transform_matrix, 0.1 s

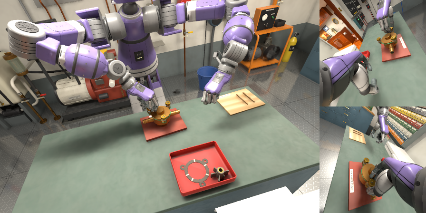R 384 -41 112, 0 0 -100, 57 82 0, 29, tips 15 24 125, 23 69 125, 7 69 125, -10 40 66. L 471 225 122, 0 0 -100, -42 91 0, 16, tips 17 -25 107, 17 -68 108, 6 -43 74, -10 -40 66. Base. Camera 952 -94 607, -74 14 -66, 28 95 -12
right matrix: -0.819 0.574 0.002 0.384 0.574 0.819 -0.001 -0.041 -0.002 0.000 -1.000 0.112; gripper: 0.029; thumb: 0.015 0.024 0.125; index: 0.023 0.069 0.125; middle: 0.007 0.069 0.125; ring: -0.010 0.040 0.066
left matrix: -0.907 -0.420 0.003 0.471 -0.420 0.907 0.002 0.225 -0.004 0.001 -1.000 0.122; gripper: 0.016; thumb: 0.017 -0.025 0.107; index: 0.017 -0.068 0.108; middle: 0.006 -0.043 0.074; ring: -0.010 -0.040 0.066
base: 0.000 0.000 0.000

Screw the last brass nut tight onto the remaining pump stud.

right matrix: -0.815 0.579 0.001 0.385 0.579 0.815 -0.002 -0.041 -0.002 -0.001 -1.000 0.112; gripper: 0.020; thumb: 0.015 0.030 0.125; index: 0.023 0.065 0.125; middle: 0.007 0.064 0.125
left gripper: 0.015; thumb: 0.018 -0.025 0.107; index: 0.017 -0.067 0.108; ring: -0.010 -0.040 0.065
